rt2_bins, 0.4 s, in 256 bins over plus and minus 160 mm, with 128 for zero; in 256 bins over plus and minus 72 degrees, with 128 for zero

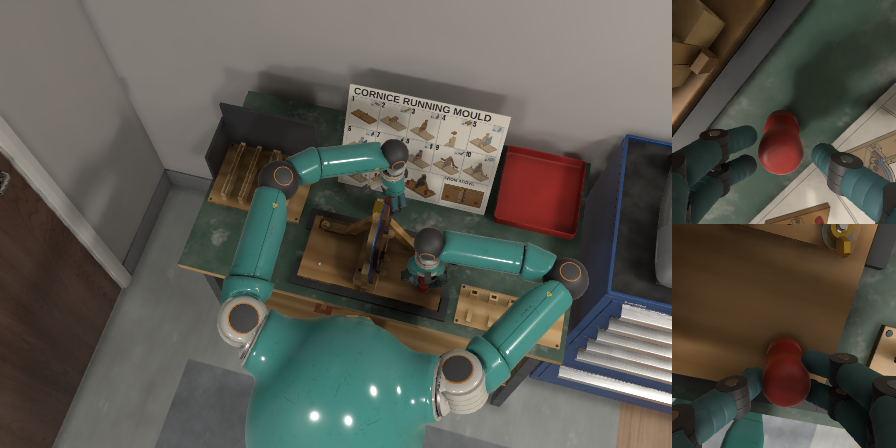R 364 -112 78, 1 -2 -100, 29 -96 2, 23, tips 0 -21 145, 12 20 146, -12 19 146. L 579 28 60, 0 0 -100, 78 62 0, 38, tips 0 28 146, 12 -27 147, -12 -27 147. Base. Camera -292 -128 1718, 41 15 -90, 28 -96 -3

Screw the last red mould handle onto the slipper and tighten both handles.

0 128 128 128 128 128 128 238 128 128 128 128 128 128 128 128 128 127 128 124 128 128 128 182 128 126 128 128 130 128 128 130 128 128 128 128
